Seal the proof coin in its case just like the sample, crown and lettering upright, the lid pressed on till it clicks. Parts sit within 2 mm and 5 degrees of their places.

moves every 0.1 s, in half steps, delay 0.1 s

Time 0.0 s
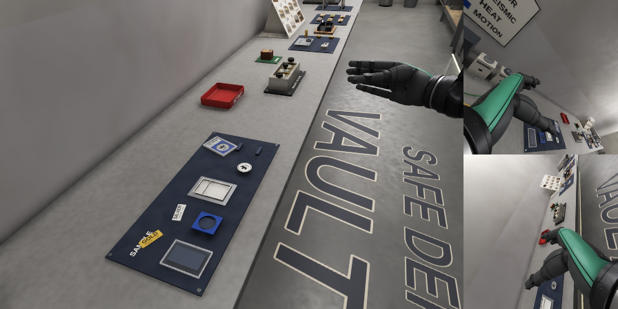C537 R563562399404502528528516595096t515488623i521606624m504606625r487607622l472604602e649625337 L453560278526502597597497474096t515512623i521394624m504394625r487393622l472396602e515627216

hold
B501498504
B505492513
B510483526
B515475539
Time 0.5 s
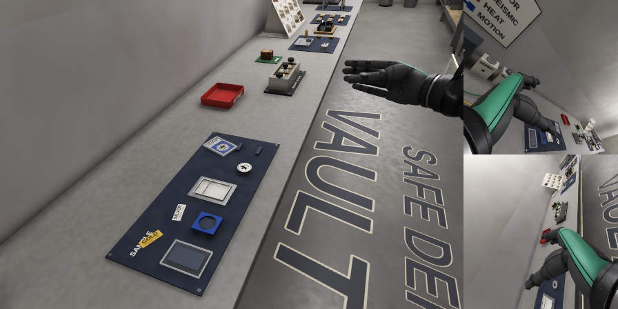C537 R559562400403502524524515596096t515488623i521606624m504606625r487607622l472604602e648625342 L454560275522501598598497478096t515512623i521394624m504394625r487393622l472396602e519627217

B520469551
B524463560
B526459567
B528457572
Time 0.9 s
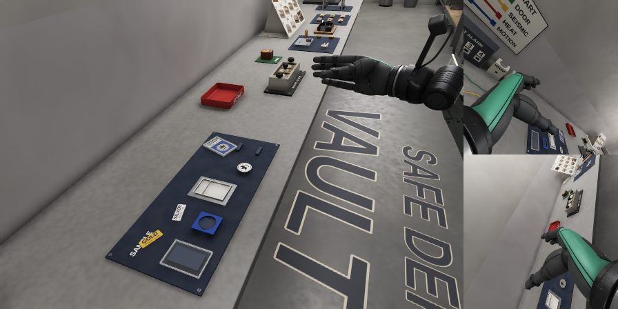C537 R543562409400502507507515599096t515488623i521606624m504606625r487607622l472604602e640625367 L461560267504502600600497496096t515512623i521394624m504394625r487393622l472396602e536627221

B530456575
B530455575
B529457572
B527460567
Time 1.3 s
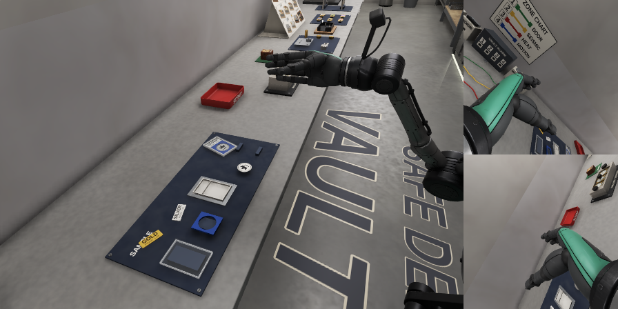C537 R520563415401502484485516598096t515488623i521606624m504606625r487607622l472604602e624625396 L472560259482502598598498518096t515512623i521394624m504394625r487393622l472396602e555627230

B524464560
B519469550
B514476539
B510484527
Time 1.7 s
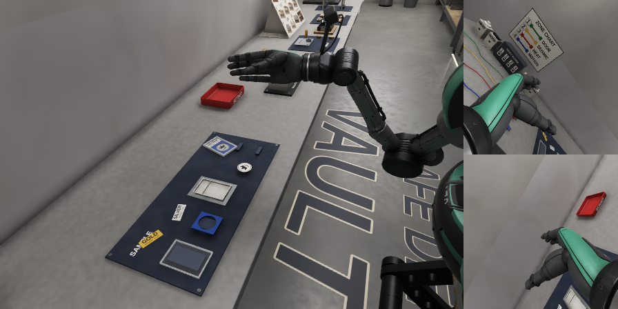C537 R503563417405502469469516594096t515488623i521606624m504606625r487607622l472604602e609625413 L480560255466502594594497534096t515512623i521394624m504394625r487393622l472396602e567627238

B505492514
hold
hold
hold
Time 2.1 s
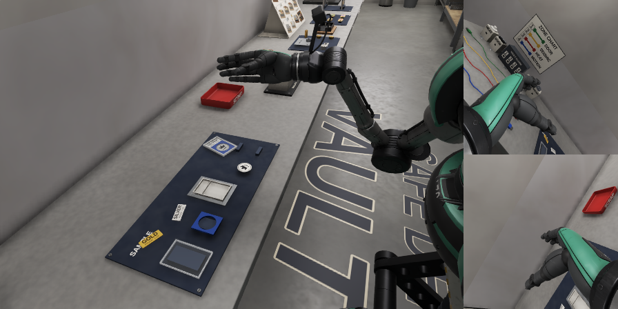C537 R501562416406502466467515593096t515488623i521606624m504606625r487607622l472604602e606625416 L482560253464502593593497536096t515512623i521394624m504394625r487393622l472396602e569627240

hold
hold
hold
hold
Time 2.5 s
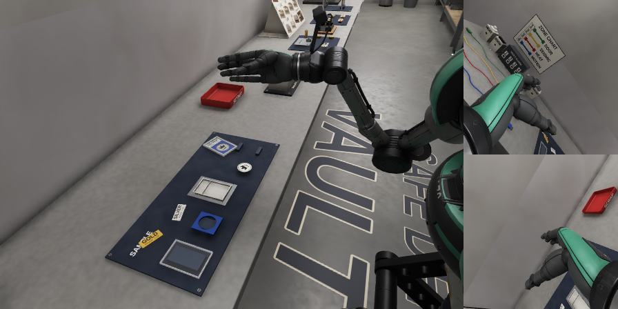C537 R501563416406502467467516593096t515488623i521606624m504606625r487607622l472604602e607625416 L482560253464502593593497536096t515512623i521394624m504394625r487393622l472396602e569627240

hold
Rm500498500
Ri498500500m500481499r500489501l500498501
Ri496500500m500456485r500458494l502476507
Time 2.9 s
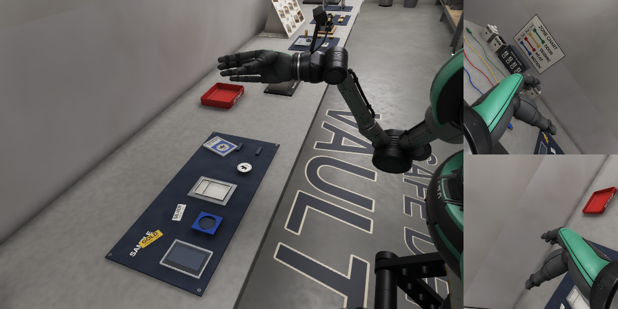C537 R501562416406502466467516593096t515488623i521606624m504602625r487605622l472604602e607625416 L482560253464502593593497536096t515512623i521394624m504394625r487393622l472396602e569627240

Ri495500500m502444462r502436467l506446496
Ri496500500m502457456r503447447l507438468
Rm502481467r502475452l504460454
Rm501495486l502487464
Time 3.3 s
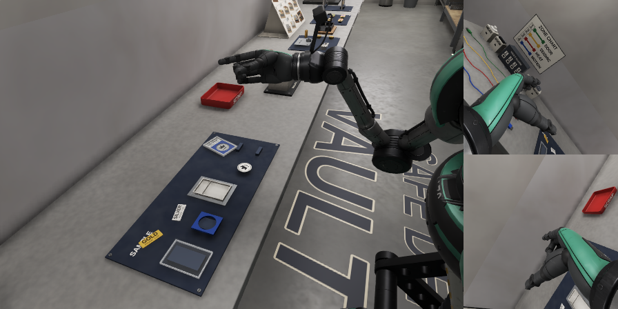C537 R501562416406502466467516593072t515488623i516605624m506544582r490539574l478538578e607625416 L482560253464502593593497536096t515512623i521394624m504394625r487393622l472396602e569627240

Rm500498493
Ri500497501m500500495r500500498l501501493
R498508493503496497500t500506501i500489501
R495520480508490494500t500511501i500484501
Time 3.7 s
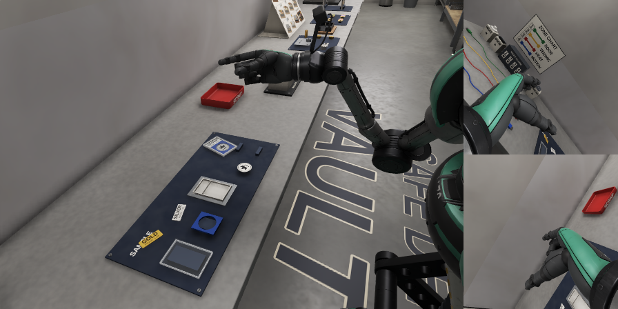C537 R501563415406503465466515593069t515489623i515601625m506544574r490540567l479539560e607625416 L482560253464502593593497536096t515512623i521394624m504394625r487393622l472396602e569627240

R489534469515484489500t500512501i500486500
R485544459518480486500t500513500i500495500
R485550453520478484500t500503500i500497500
R483552453523476483500t500512501i500486500m500500499r500501498l500500499
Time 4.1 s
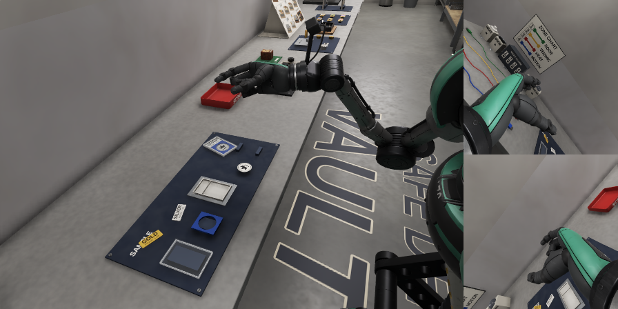C537 R498573406413517454455507589048t515503624i515589625m506544574r490540567l479539559e610624419 L482560253464502593593497536096t515512623i521394624m504394625r487393622l472396602e569627240

R483552451523474483500t500504500i500497500m500499500r500500499l500499500
R483550451520476484500t500509500i500494500r500500499e500480527
R483550451520476484500t500500499i500506500m500500501r500500501l500500501e494480523
R483552451523476483500
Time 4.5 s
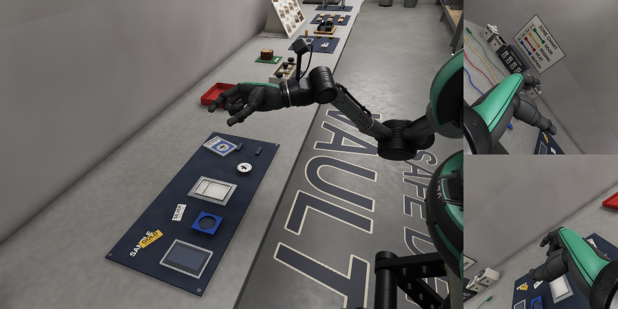C537 R494585395426536443439500580037t515510624i515582625m506543574r490540566l478539559e610620424 L482560253464502593593497536096t515512623i521394624m504394625r487393622l472396602e569627240

R481552450523476483500
R481552450521476482500
R482552448521474482500
R482552448521474482500
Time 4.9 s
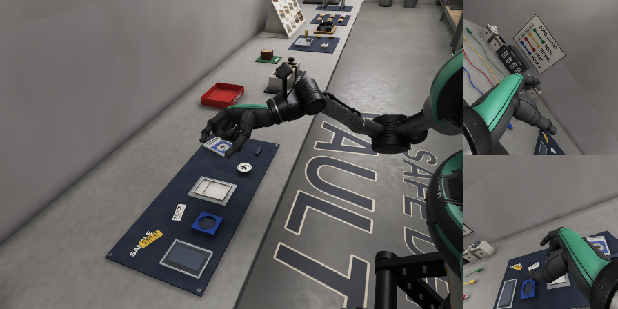C537 R491597384443554438425497566041t515508624i515586625m506544574r490540566l478539560e605617425 L482560253464502593593497536096t515512623i521394624m504394625r487393622l472396602e569627240

R482552448523476483500
R482552448523476483500
R482548448520476484500
R481546450520478484500
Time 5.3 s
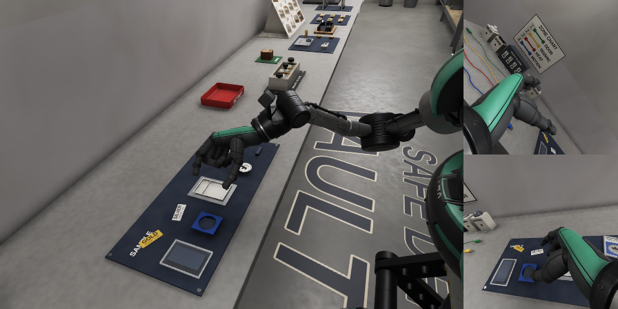C537 R488610372462570440414498551042t515508624i515586625m506544574r490540566l478539560e596615424 L482560253464502593593497536096t515512623i521394624m504394625r487393622l472396602e569627240

R486540457518482486500
R489532469513486491500
R494520482507492496500
hold
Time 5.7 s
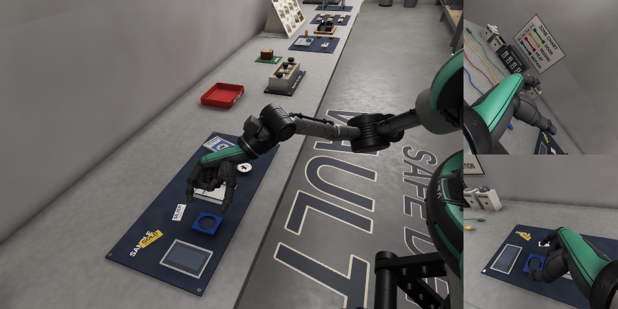C537 R485617365474579444409500541042t515508624i515586625m506544574r490540566l478539560e589614422 L482560253464502593593497536096t515512623i521394624m504394625r487393622l472396602e569627240

hold
R500498500500500500500
hold
R500502498
R499510496500498500500
R498520491
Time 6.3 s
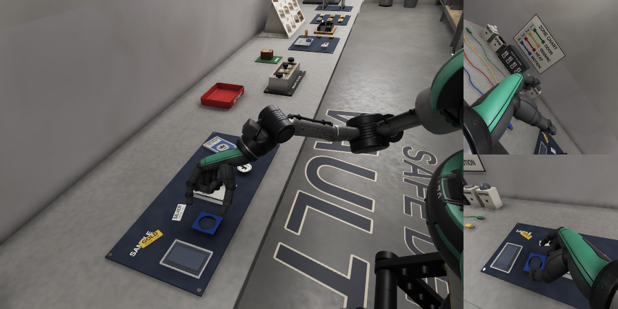C537 R486618365475579444409500541042t515508624i515586625m506544574r490540566l478539560e589614421 L482560253464502593593497536096t515512623i521394624m504394625r487393622l472396602e569627240

R499530489499498498500
R499534489499498498500
R499530494
R501522496
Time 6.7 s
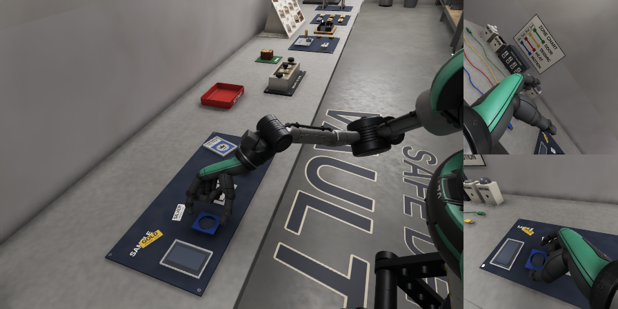C537 R485624363477579443408501539042t515508624i515586625m506544574r490540566l478539560e590616420 L482560253464502593593497536096t515512623i521394624m504394625r487393622l472396602e569627240

hold
hold
hold
R500500502
Rt500504500i500496500
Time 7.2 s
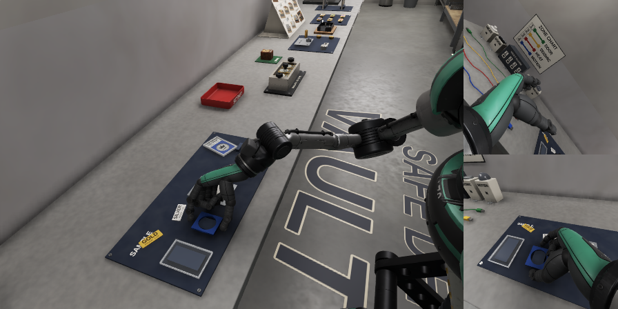C537 R485626362477579443408501539042t515508624i515586625m506544574r490540566l478539560e591617419 L482560253464502593593497536096t515512623i521394624m504394625r487393622l472396602e569627240

Rt500506500i500495500
Ri500495500
Rt500505500i500495500
Ri500495500
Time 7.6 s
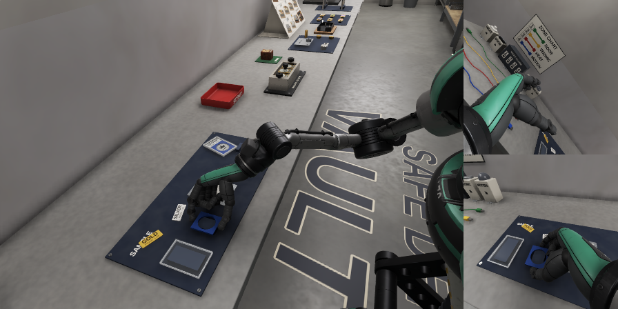C537 R485627363477579443408501539033t515514624i515580625m506544574r490540566l478539560e591617419 L482560253464502593593497536096t515512623i521394624m504394625r487393622l472396602e569627240

Rt500503500
Rt500501500i500498500m500500499r500500499l501500499
Rm500500498r500500498l501500498
Rm500500497r500500497
Rt500503500i500497500m500500497l500500498
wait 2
R500498500
R501488502e496492509
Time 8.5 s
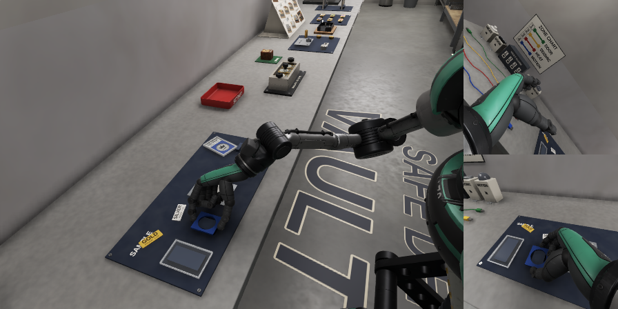C537 R485627363477579443408501539032t515514624i515579625m506544571r490540563l479539557e591617419 L482560253464502593593497536096t515512623i521394624m504394625r487393622l472396602e569627240

R501480511
R504480532
R509484556
R512494575
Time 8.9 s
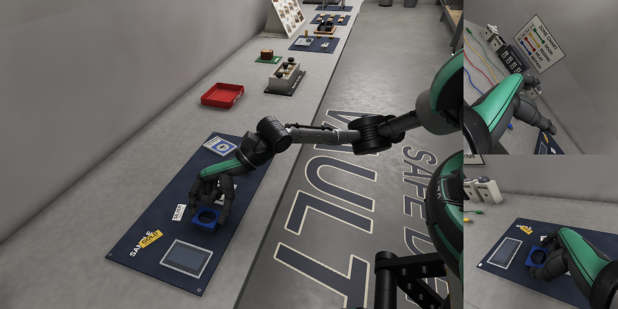C537 R486623367477579443408501539032t515514624i515579626m506544571r490540563l479539557e592614424 L482560253464502593593497536096t515512623i521394624m504394625r487393622l472396602e569627240

R512500583
R511504579
R510506566
R507510545500500498500
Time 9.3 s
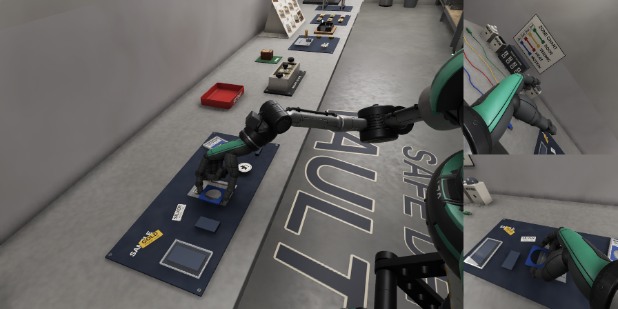C537 R489623384477579443408501539032t515514624i515579626m506544571r490540563l479539557e601611431 L482560253464502593593497536096t515512623i521394624m504394625r487393622l472396602e569627240

R504512526
R501510513
hold
hold
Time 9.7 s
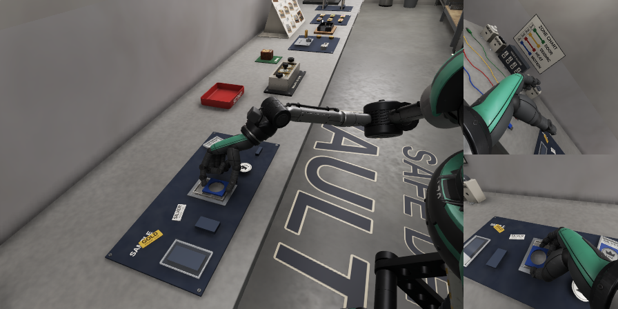C537 R489625390477579443408502539032t515514624i515579626m506544571r490540563l479539557e602610432 L482560253464502593593497536096t515512623i521394624m504394625r487393622l472396602e569627240

hold
R500502498
R498506500
R498504500
hold
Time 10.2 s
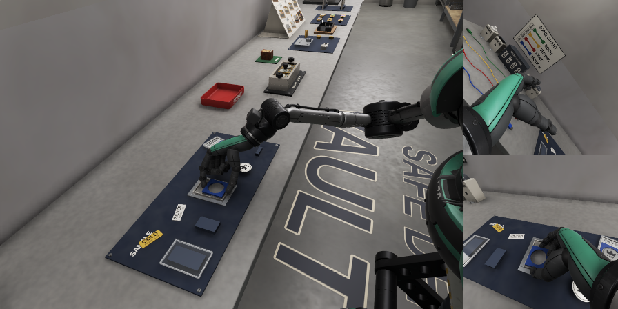C537 R489626390477579443408502539032t515514624i515579626m506544571r490540563l479539557e602610431 L482560253464502593593497536096t515512623i521394624m504394625r487393622l472396602e569627240

hold
hold
R500498498
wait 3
Rt500502500i500499500
Rt499500500i500499500
Rt500499500i500501500
